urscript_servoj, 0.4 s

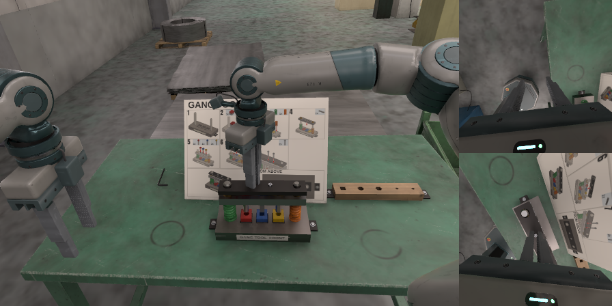R joints 120 10 -107 80 -58 85 28, 615 15 1014, 0 1 -100, 60 -80 -1, 8. L joints 148 57 -124 107 -58 98 113, 486 379 1087, 0 1 -100, 94 -35 0, 57. Torso joints 561. Base. Camera 45 193 1485, 82 -18 -54, -26 -96 -7
servoj([2.1018, 0.1708, -1.8620, 1.4037, -1.0199, 1.4848, 0.4835]) # right
rq_move(238) # right
servoj([2.5801, 0.9917, -2.1632, 1.8736, -1.0155, 1.7151, 1.9774]) # left
rq_move(142) # left
set_torso([0.561])
set_base([0.000, 0.000, 0.0000])

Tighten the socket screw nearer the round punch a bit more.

servoj([2.1719, 0.1469, -1.9761, 1.4096, -0.9338, 1.4050, 1.1761]) # right
rq_move(255) # right
servoj([2.5782, 0.9908, -2.1635, 1.8711, -1.0159, 1.7148, 1.9756]) # left
set_base([0.000, 0.000, 0.0002])
